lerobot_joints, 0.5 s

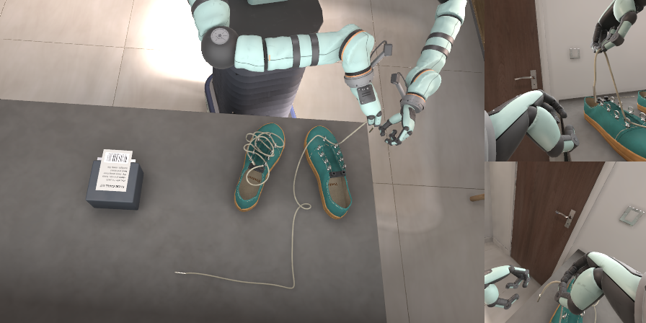R joints 90 23 -66 88 70 -90 125, 552 113 205, 8 37 -92, 99 -10 5, 0, tips 15 33 91, 16 43 92, 5 38 53. L joints 42 64 -54 96 22 3 89, 568 184 90, 23 -76 -61, -91 5 -41, 7, tips 15 -25 90, 15 -54 92, 6 -36 62. Torso joints 249. Base. Camera 917 -356 1014, -36 14 -92, 23 97 6
{"right_j1.pos": 89.6, "right_j2.pos": 22.7, "right_j3.pos": -66.1, "right_j4.pos": 88.1, "right_j5.pos": 70.4, "right_j6.pos": -89.8, "right_j7.pos": 124.8, "right_grip.pos": 0, "right_thumb_x.pos": 14.6, "right_thumb_y.pos": 32.7, "right_thumb_z.pos": 91.1, "right_index_x.pos": 15.9, "right_index_y.pos": 43.4, "right_index_z.pos": 92.3, "right_middle_x.pos": 5.4, "right_middle_y.pos": 38.2, "right_middle_z.pos": 52.8, "left_j1.pos": 42.0, "left_j2.pos": 63.7, "left_j3.pos": -54.2, "left_j4.pos": 95.8, "left_j5.pos": 21.8, "left_j6.pos": 2.9, "left_j7.pos": 88.8, "left_grip.pos": 9, "left_thumb_x.pos": 14.7, "left_thumb_y.pos": -25.0, "left_thumb_z.pos": 90.4, "left_index_x.pos": 15.0, "left_index_y.pos": -53.5, "left_index_z.pos": 91.7, "left_middle_x.pos": 5.6, "left_middle_y.pos": -36.4, "left_middle_z.pos": 62.4, "t1.pos": 248.9, "forward.pos": 0.0, "left.pos": 0.0, "turn_left.pos": 0.0}

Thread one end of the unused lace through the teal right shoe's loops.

{"right_j1.pos": 89.6, "right_j2.pos": 22.7, "right_j3.pos": -66.1, "right_j4.pos": 88.1, "right_j5.pos": 70.4, "right_j6.pos": -89.8, "right_j7.pos": 124.8, "right_grip.pos": 0, "right_thumb_x.pos": 15.4, "right_thumb_y.pos": 40.7, "right_thumb_z.pos": 86.8, "right_index_x.pos": 17.6, "right_index_y.pos": 34.9, "right_index_z.pos": 86.9, "right_middle_x.pos": 5.4, "right_middle_y.pos": 37.8, "right_middle_z.pos": 53.0, "left_j1.pos": 39.0, "left_j2.pos": 60.7, "left_j3.pos": -52.9, "left_j4.pos": 91.5, "left_j5.pos": 26.8, "left_j6.pos": 16.8, "left_j7.pos": 93.0, "left_grip.pos": 10, "left_thumb_x.pos": 14.8, "left_thumb_y.pos": -25.1, "left_thumb_z.pos": 90.4, "left_index_x.pos": 15.0, "left_index_y.pos": -53.6, "left_index_z.pos": 91.7, "left_middle_x.pos": 5.6, "left_middle_y.pos": -36.5, "left_middle_z.pos": 61.8, "t1.pos": 248.9, "forward.pos": 0.0, "left.pos": 0.0, "turn_left.pos": 0.0}
